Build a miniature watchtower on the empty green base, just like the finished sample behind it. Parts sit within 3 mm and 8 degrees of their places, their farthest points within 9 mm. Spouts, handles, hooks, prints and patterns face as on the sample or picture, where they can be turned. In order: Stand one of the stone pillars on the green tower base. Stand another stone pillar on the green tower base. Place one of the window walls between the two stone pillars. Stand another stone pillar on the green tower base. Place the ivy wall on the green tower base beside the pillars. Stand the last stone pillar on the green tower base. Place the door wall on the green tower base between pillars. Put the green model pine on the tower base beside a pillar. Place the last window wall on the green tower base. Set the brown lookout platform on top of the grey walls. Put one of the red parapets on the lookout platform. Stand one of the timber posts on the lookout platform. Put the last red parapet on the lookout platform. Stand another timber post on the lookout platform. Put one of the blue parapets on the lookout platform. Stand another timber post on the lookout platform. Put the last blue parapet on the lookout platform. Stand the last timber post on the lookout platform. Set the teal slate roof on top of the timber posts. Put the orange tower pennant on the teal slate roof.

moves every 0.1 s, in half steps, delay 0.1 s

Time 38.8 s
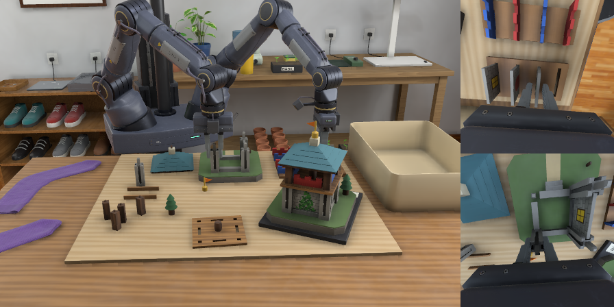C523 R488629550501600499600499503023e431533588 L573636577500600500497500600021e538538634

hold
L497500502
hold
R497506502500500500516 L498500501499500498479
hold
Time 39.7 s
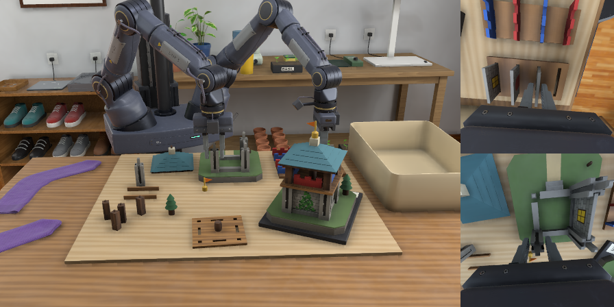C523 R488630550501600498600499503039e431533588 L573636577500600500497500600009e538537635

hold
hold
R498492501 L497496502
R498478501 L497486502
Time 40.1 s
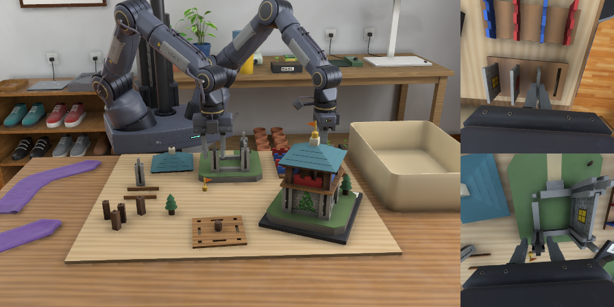C523 R488630550501600498600499503039e430533588 L573636577500600500497500600005e538537635

R499462503 L497470502
R498446501 L498454501
R487446499 L488442496
R468460495500498500500 L466438489
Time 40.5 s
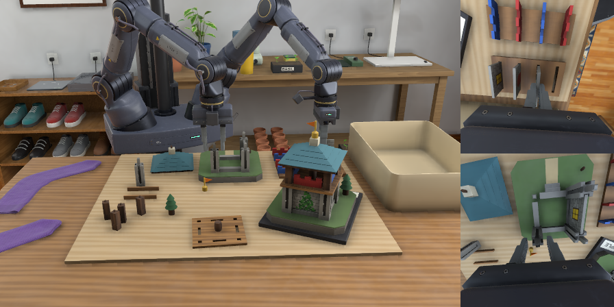C523 R488621550501600498600499503039e428531590 L573630578500600500497501600005e537534637

R437478488 L438440478
R407494482503496501500 L413450468
R384504475503494501500 L394454462
R378508474500492500500 L388460460
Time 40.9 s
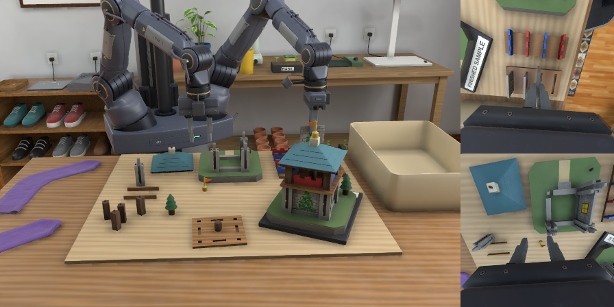C523 R476615547501600499600499504039e418526591 L561617573500600499497501600005e530529638

R379508476500492500500 L388464460
R379506476501494502500 L387466459
R392508477501496502500 L387464459
R411512481501496502500 L387464459
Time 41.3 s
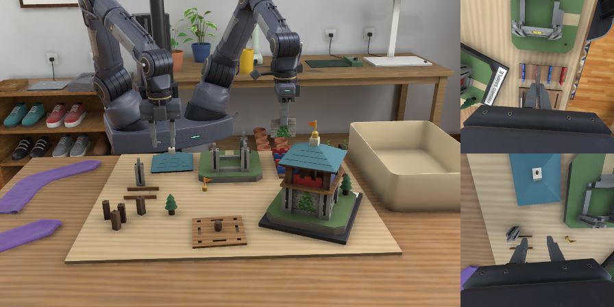C523 R450617542501600500600499510039e402522592 L537609564501600500497500600005e521525636

R437516488 L389466462
R462518493 L395470463
R480518499498498501500 L403478465e469506470
R493514500 L420494473
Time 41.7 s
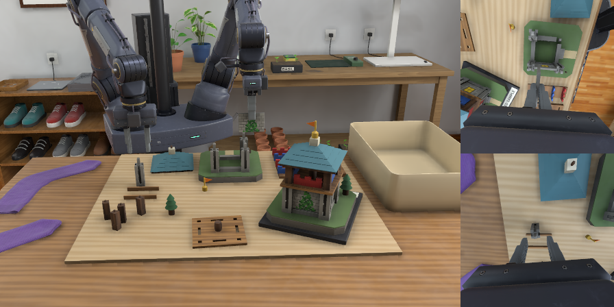C523 R435620538500600500599500512039e395521592 L513601555501600500497500600005e511524631

L445508481
R501504502 L467518490
R501504502 L486520497
L498514501
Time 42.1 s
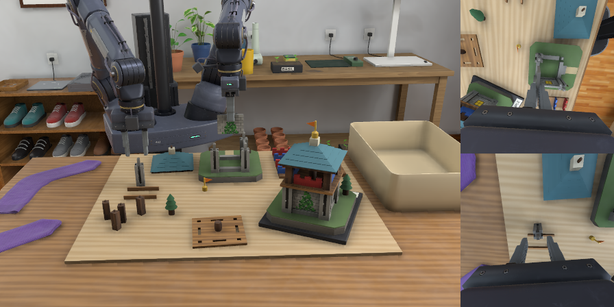C523 R434621538500600500599500513039e396521592 L500602550500600500497500600005e507526626

L502508503
hold
L499504503
hold
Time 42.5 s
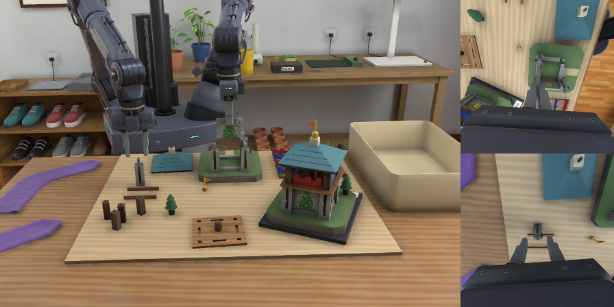C523 R434622538500600500599500513039e396521591 L500604550500600500497500600005e507526626

hold
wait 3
R502502503 L504502502
hold
hold
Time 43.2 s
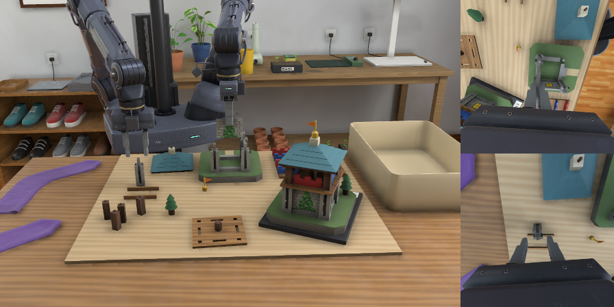C523 R434622538500600500599500513039e396521591 L500604550500600500497500600005e507526626

hold
R501514502 L501516504
R504528502502500499500 L499532506
R502544503e503514479 L501542504501500502500
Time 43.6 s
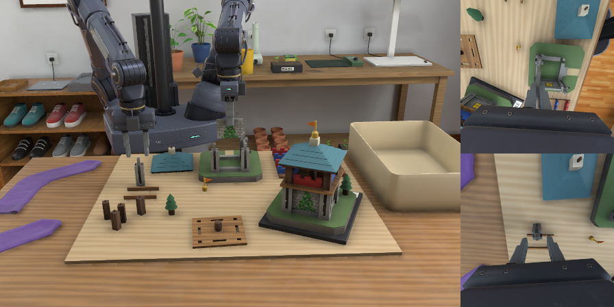C523 R435623538500600500599500513039e396522591 L500605550500600500497500600005e507526626

R501552502 L499544503
R498544501 L499534503
R499530503 L499524503
R499516503 L501530502
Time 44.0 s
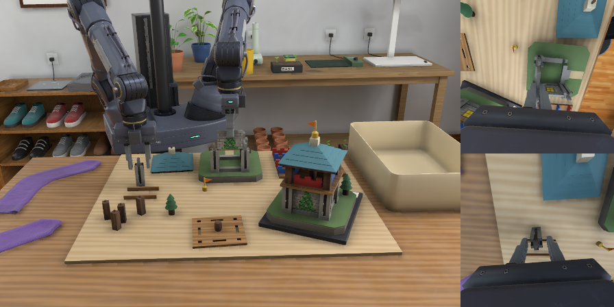C523 R435631538500600501599500513039e398525586 L500613550500600500497500600005e507528623

R499510503 L501544502
R501506502 L501550502
L501548502
L502538503
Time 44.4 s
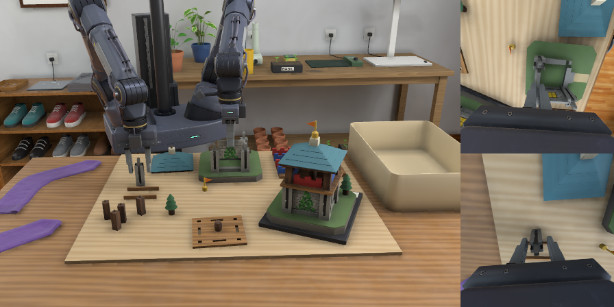C523 R435635538500600501599500513039e399526585 L500622550499600500497500600005e508530621

L502526503
L501516502
L501510502
L501506502
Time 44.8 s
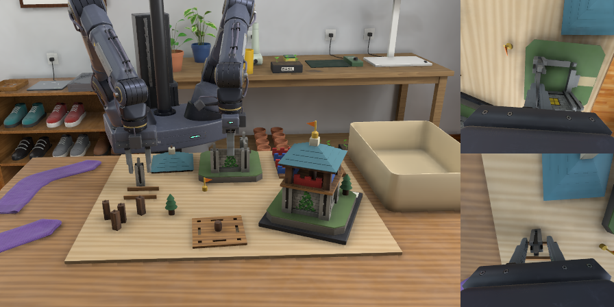C523 R435635538500600501599500513039e399526585 L500628550499600500497500600005e508532619

hold
hold
R498502501500498500461 L501504502500500500516
hold
R501500502
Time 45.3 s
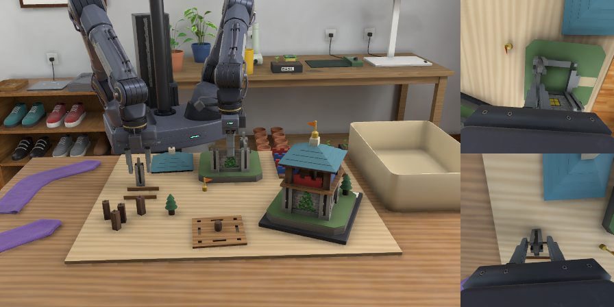C523 R435635538500600501599500513039e399526585 L500628550500600500497500600005e507532618

hold
hold
L499500503
hold
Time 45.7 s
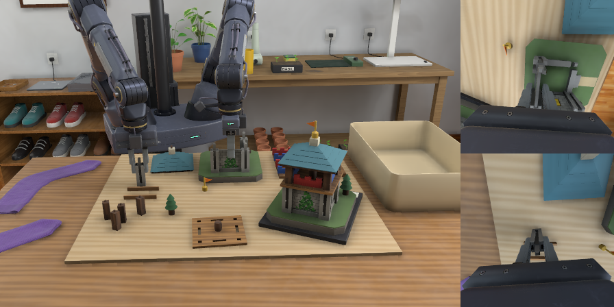C523 R435635538500600501599500514023e399526585 L500628550500600500497500600021e508532618

hold
R499496503 L499492503
R499484503 L499474503
R499470503 L505450504
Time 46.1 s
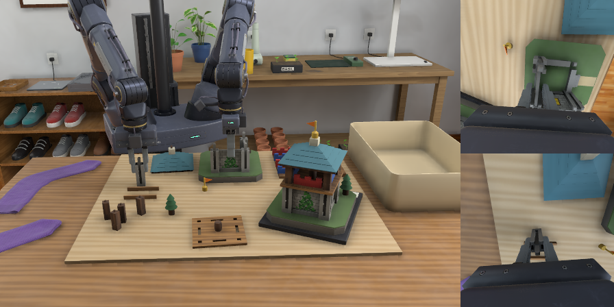C523 R435634538500600501599500513023e398526585 L500627550500600500497500600021e508532619

R499456503 L518428505
R510452508 L543428510
R525460517500502500500 L576446518
R547472532 L601476523500500500500
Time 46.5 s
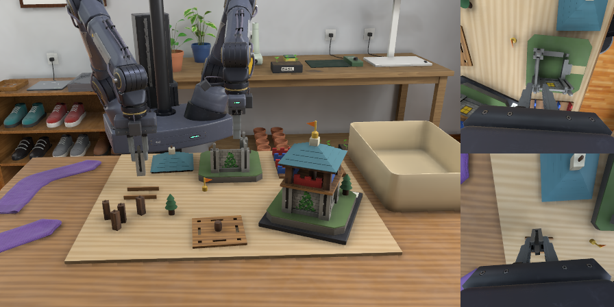C523 R436624539501600500599499513023e396523589 L507612552500600500497500600021e509528624

R573482550499504503500 L615498526
R591490560498506501500 L618516528
R596494564500506500500 L617528526
R599494567502506499500 L616536525
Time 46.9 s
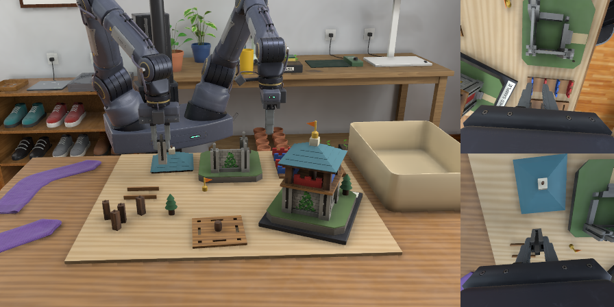C523 R450621548500600500599500510023e402521593 L529612556499600500497500600021e518528629

R599494567500506500500 L613538524
R595492562499506498500 L611536523e549528502
R592492562 L609536525e550532501
R580496553500504500500 L596534523e542532499
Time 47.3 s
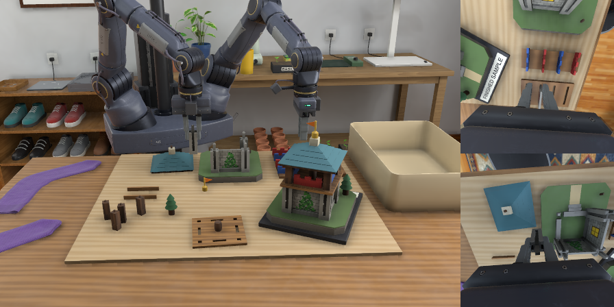C523 R475619564500600500600500505023e414521596 L557620562499600500497500600021e529533630

R562504543 L576532518
R545510533502502499500 L554530513
R525514520 L529526508
R507514507 L509518503
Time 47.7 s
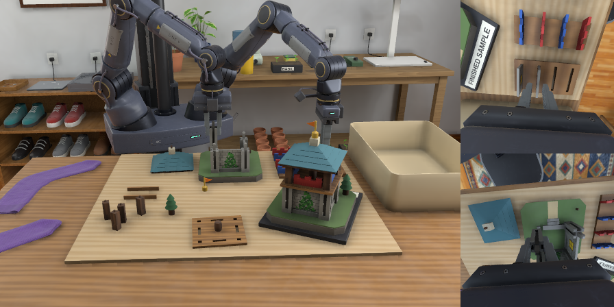C523 R488620572499600500600501503023e425523599 L573627565499600500497500600021e537540629

R499512503499500498500 L501512502
R498508501 L499508503
R497506499
L498502501
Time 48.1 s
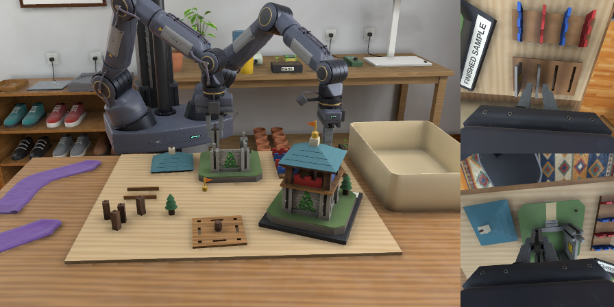C523 R488622573500600500600500503023e426524599 L573630565500600500497500600021e538541628

L497502499
hold
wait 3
L497500502
R496502501 L494500502
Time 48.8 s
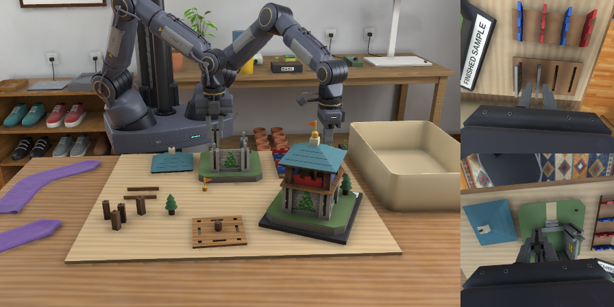C523 R488622572500600500600500503023e426524599 L573630565500600500497500600021e538541628

hold
hold
hold
R495516503 L497512502
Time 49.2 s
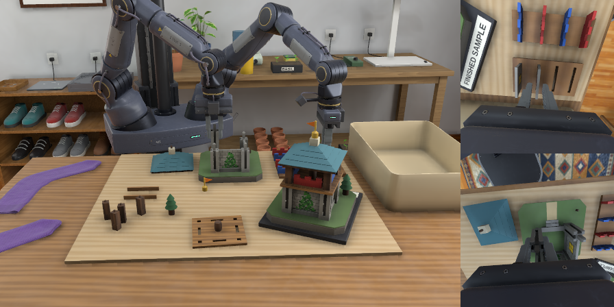C523 R488622572500600500600500503023e426524599 L573630565500600500497500600021e538541628

R493528504502502499500 L498524504501502497500
R494528502 L498530504
R496520501 L498524501500500500500
R498520501 L498516501
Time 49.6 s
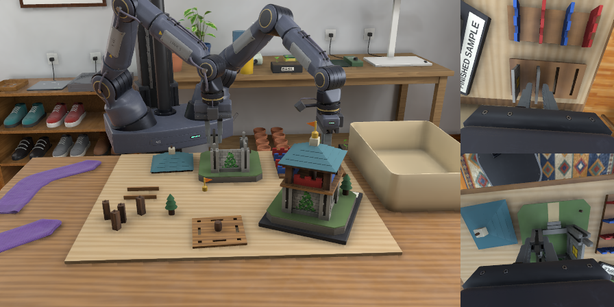C523 R487627573500600501600500502023e427525598 L573635566501600500498500600021e538542627

R498524501 L497510499
R498530501 L497506499
R498536501
R498538501
